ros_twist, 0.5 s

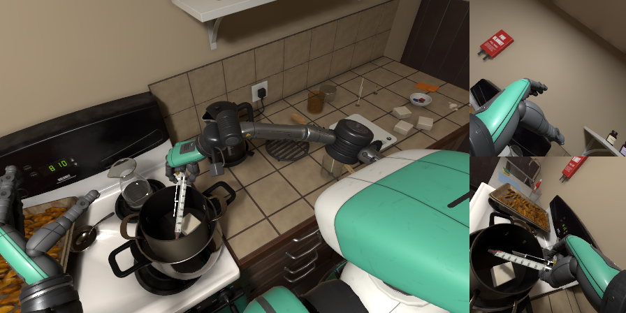R 497 218 248, 16 18 -97, 49 84 24, 11, tips 16 28 124, 16 62 125, 6 45 62, -10 44 56, -22 42 51. L 371 416 497, 75 -64 17, -53 -73 -43, 96, tips 15 12 123, 21 -106 124, 4 -106 125, -13 -107 122, -28 -104 102. Camera -6 273 794, 65 -28 -71, -49 -87 -10

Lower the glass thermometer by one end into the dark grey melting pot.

right_twist: {linear: {x: -0.016, y: 0.024, z: -0.074}, angular: {x: -0.04, y: -0.01, z: 0.07}}
right_gripper: {position: 0.000}
right_thumb: {thumb_x: 0.000, thumb_y: 0.000, thumb_z: 0.000}
right_index: {index_x: 0.000, index_y: 0.000, index_z: 0.000}
right_middle: {middle_x: 0.000, middle_y: 0.000, middle_z: 0.000}
right_ring: {ring_x: 0.000, ring_y: 0.000, ring_z: 0.000}
right_little: {little_x: 0.000, little_y: 0.000, little_z: 0.000}
left_twist: {linear: {x: 0.000, y: 0.000, z: 0.000}, angular: {x: 0.00, y: 0.00, z: 0.00}}
left_gripper: {position: 0.096}
left_thumb: {thumb_x: 0.000, thumb_y: 0.000, thumb_z: 0.000}
left_index: {index_x: 0.000, index_y: 0.000, index_z: 0.000}
left_middle: {middle_x: 0.000, middle_y: 0.000, middle_z: 0.000}
left_ring: {ring_x: 0.000, ring_y: 0.000, ring_z: 0.000}
left_little: {little_x: 0.000, little_y: 0.000, little_z: 0.000}
